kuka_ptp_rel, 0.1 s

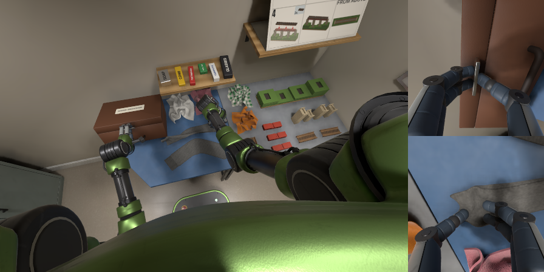R joints -10 19 58 -37 -92 -67, 549 -208 21, 0 0 -100, 17 98 0, 22, tips 0 -20 146, 12 19 147, -12 18 147. L joints 7 -14 115 4 -75 -8, 543 257 195, 91 -1 -41, -41 0 -91, 0, tips 0 8 143, 12 -9 145, -12 -9 145. Torso joints 756. Base. Camera 92 -14 939, 40 -10 -91, -24 -97 0

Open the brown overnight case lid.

R: PTP_REL {A1 -0.12, A2 -0.04, A3 0.35, A4 0.23, A5 -0.79, A6 0.55}
R: GRIP(28.6)
R: SET_thumb({thumb_x 0.0, thumb_y -1.4, thumb_z -0.1})
R: SET_index({index_x 0.0, index_y 1.0, index_z 0.0})
L: GRIP(0.0)
